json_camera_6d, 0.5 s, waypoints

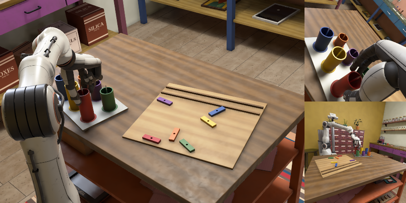R -239 -27 1452, 11 81 57, 30 -57 76, 54, tips 21 29 177, 34 104 178, 9 104 178, -14 58 90, -31 56 80. Base. Camera 902, -10 -81 -57
{"arm": {"position": [-0.239, -0.027, 1.452], "rotation": [-0.947, -0.090, 0.308, 0.302, -0.574, 0.761], "gripper": 0.054, "thumb": [0.021, 0.029, 0.177], "index": [0.034, 0.104, 0.178], "middle": [0.009, 0.104, 0.178], "ring": [-0.014, 0.058, 0.090], "little": [-0.031, 0.056, 0.080]}, "base": [0.000, 0.000, 0.000]}

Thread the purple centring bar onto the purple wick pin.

{"arm": {"position": [-0.244, -0.070, 1.423], "rotation": [-0.947, -0.091, 0.307, 0.302, -0.575, 0.761], "gripper": 0.053, "thumb": [0.021, 0.029, 0.177], "index": [0.033, 0.104, 0.178], "middle": [0.009, 0.104, 0.178], "ring": [-0.014, 0.057, 0.094], "little": [-0.030, 0.056, 0.084]}, "base": [0.000, 0.000, 0.000]}
